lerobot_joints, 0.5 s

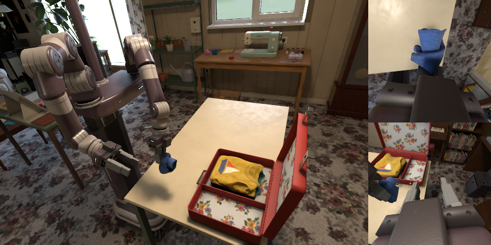R joints 54 24 58 101 -58 -69 -19, 410 -372 278, 92 8 -40, 19 -95 24, 50. L joints -44 64 13 65 24 31 16, 414 -217 173, -3 -26 -97, -13 -96 26, 13. Torso joints 844. Base. Camera 854 -727 770, -42 73 -54, 89 44 -11
{"right_j1.pos": 54.0, "right_j2.pos": 24.2, "right_j3.pos": 57.9, "right_j4.pos": 101.3, "right_j5.pos": -57.7, "right_j6.pos": -68.6, "right_j7.pos": -18.7, "right_grip.pos": 54, "left_j1.pos": -43.8, "left_j2.pos": 63.6, "left_j3.pos": 13.2, "left_j4.pos": 65.0, "left_j5.pos": 23.8, "left_j6.pos": 31.2, "left_j7.pos": 16.4, "left_grip.pos": 14, "t1.pos": 844.5, "forward.pos": 0.0, "left.pos": 0.0, "turn_left.pos": 0.0}

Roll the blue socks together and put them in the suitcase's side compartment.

{"right_j1.pos": 54.0, "right_j2.pos": 22.3, "right_j3.pos": 54.0, "right_j4.pos": 105.4, "right_j5.pos": -52.8, "right_j6.pos": -65.5, "right_j7.pos": -2.6, "right_grip.pos": 54, "left_j1.pos": -45.2, "left_j2.pos": 64.3, "left_j3.pos": 12.2, "left_j4.pos": 64.9, "left_j5.pos": 21.5, "left_j6.pos": 29.9, "left_j7.pos": 27.0, "left_grip.pos": 11, "t1.pos": 844.4, "forward.pos": 0.0, "left.pos": 0.0, "turn_left.pos": 0.0}
